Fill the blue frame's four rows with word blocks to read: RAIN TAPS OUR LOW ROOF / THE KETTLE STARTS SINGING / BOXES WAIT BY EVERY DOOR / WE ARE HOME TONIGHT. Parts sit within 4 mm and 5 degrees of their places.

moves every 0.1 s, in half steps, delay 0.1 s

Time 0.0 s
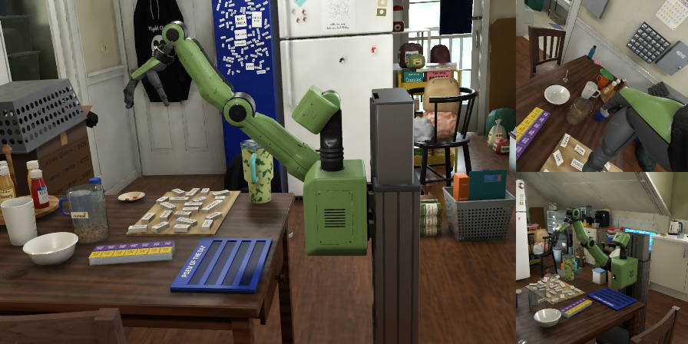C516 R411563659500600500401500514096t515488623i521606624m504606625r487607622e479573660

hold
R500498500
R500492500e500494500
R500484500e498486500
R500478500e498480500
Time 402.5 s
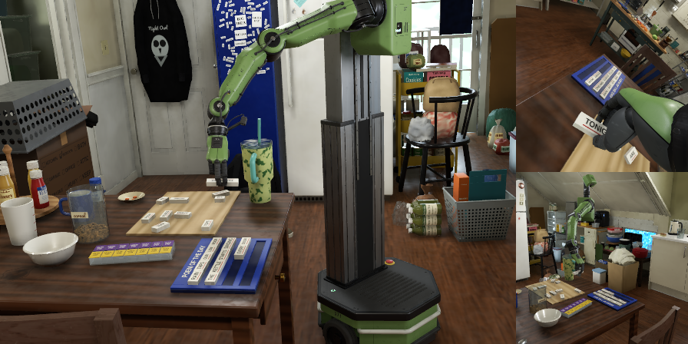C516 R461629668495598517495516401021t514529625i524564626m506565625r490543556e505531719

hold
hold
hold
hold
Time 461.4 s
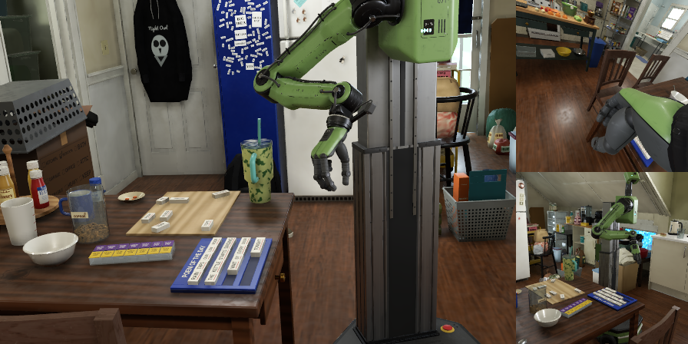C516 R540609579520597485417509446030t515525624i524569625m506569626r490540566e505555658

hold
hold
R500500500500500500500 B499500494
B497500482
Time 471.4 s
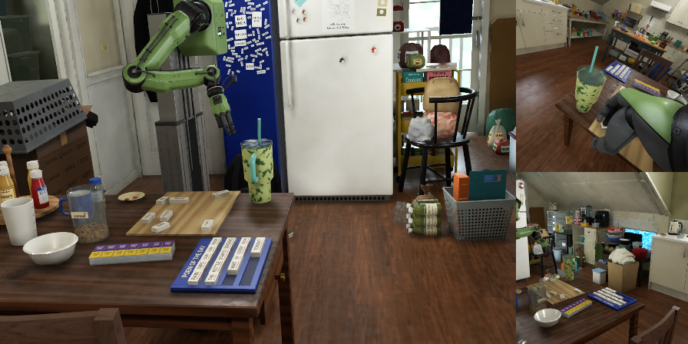C516 R464609764523597510504509400030t515525624i524569625m506569626r490540566e378556775

hold
hold
hold
R498516485498492503500t500498500i500502500m500501500 B500500500
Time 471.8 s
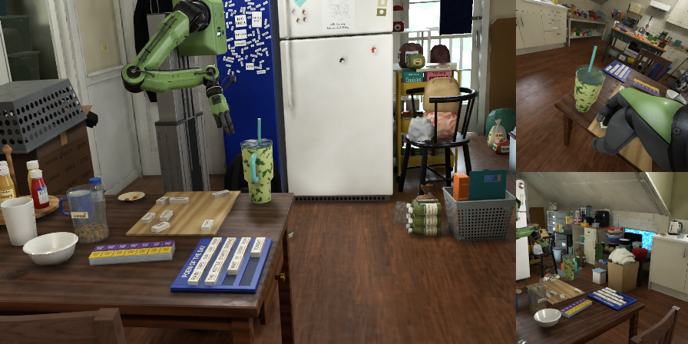C516 R464609764523597509503509400030t515525624i524569625m506569626r490540566e377556776

R495534466494482506500
R490552447491474511500
R486562433490470513500
R481568423490466513500
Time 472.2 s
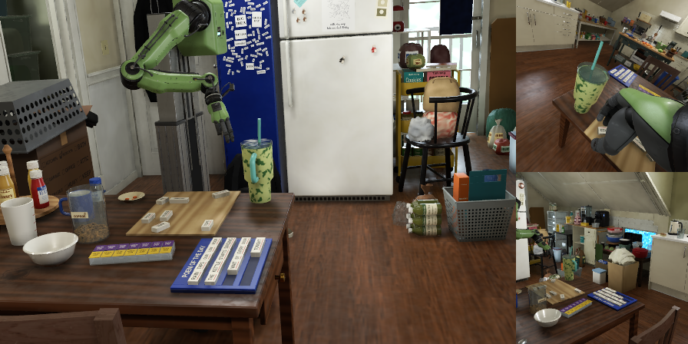C516 R461619755515599507519504402033t515523625i524571625m507570626r490540566e377551771

R476566420488466512500
R470564419490468513500
R466566421490470513500
R465574430490472513500
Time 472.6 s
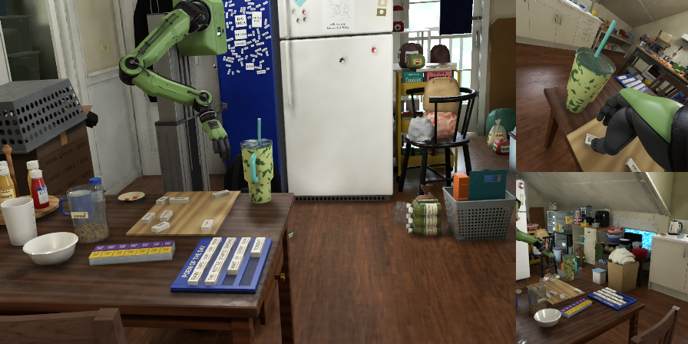C516 R456631740507600503539500408033t515523625i524571625m506570626r490540566e377548768

R470578442492476509500
R481572465494484506500
R494560487498492503500
R503534499
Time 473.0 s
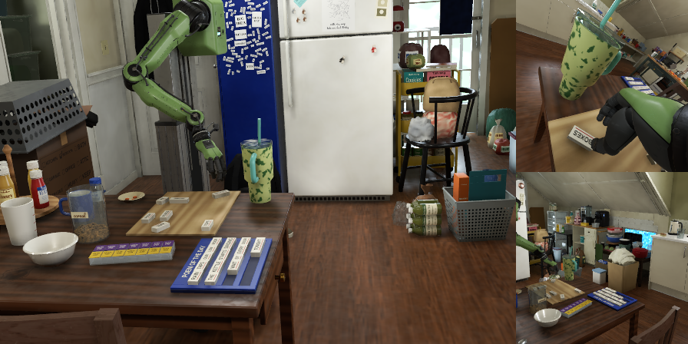C516 R450646731500600499552499415033t515523625i524571625m506570626r490540566e379554772

R503512502
hold
hold
R508516502
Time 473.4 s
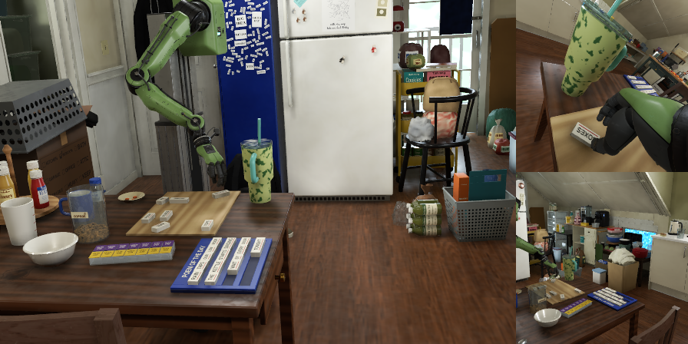C516 R450649731500600499552499415033t515523625i524571625m506570626r490540566e381559775

R514534508
R514538508501500498500
R507532504
R500524500500500500500
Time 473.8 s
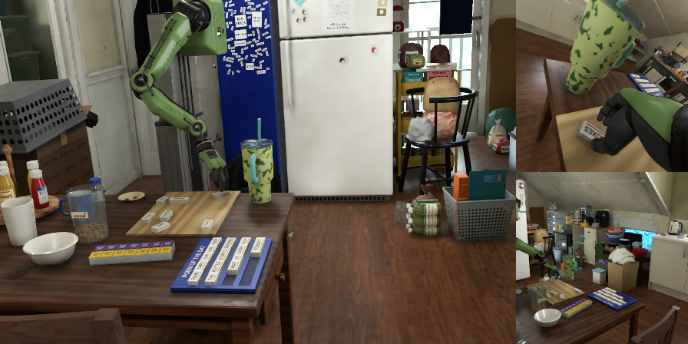C516 R452655732501600499552499415033t515523625i524571625m506570626r490540566e384564779

R500520500
R500514500500500500500
R500510500
hold
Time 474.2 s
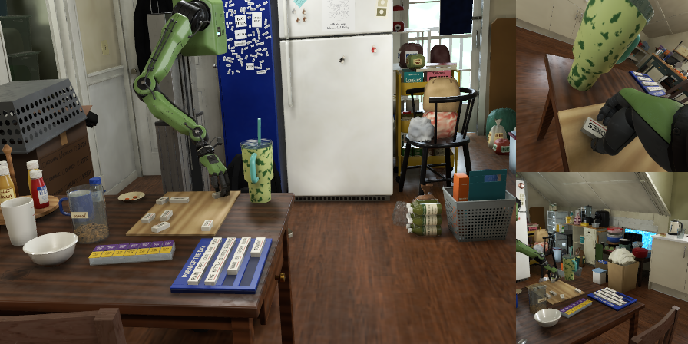C516 R452659732500600500553500415033t515523625i524571625m506570626r490540566e387567781

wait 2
Rt500506500i500495500m500494500
hold
Rt500505500i500495500m500494500
Rt499500500i500495500m500499500
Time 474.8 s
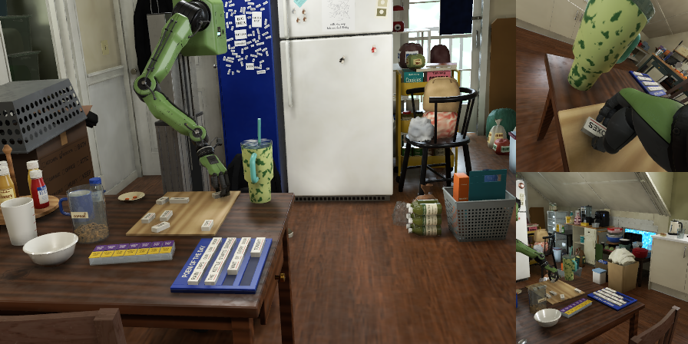C516 R452659732500600500553500415025t515527625i524567625m507566626r490540566e387567781

Ri500497500
Rt500506498m500496498r500500499
Rt501513497i499497499m500494498r500500497
Rt502515496i499495498m499493497
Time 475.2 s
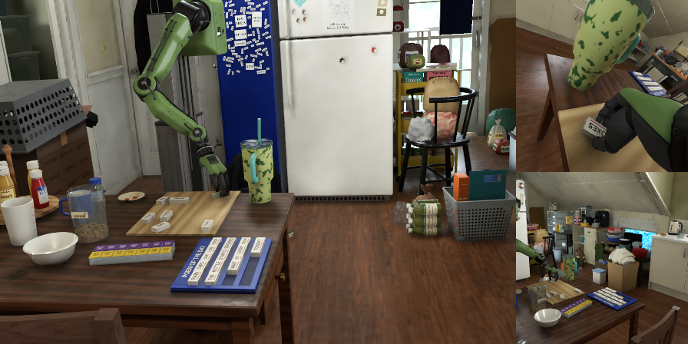C516 R452659732500600500553500415024t515526625i524564626m507565626r490540566e387567781

R500498500r500500497
R502494501i499494498m499492497r500500497
R502484501r500500497
R501474503r500500497
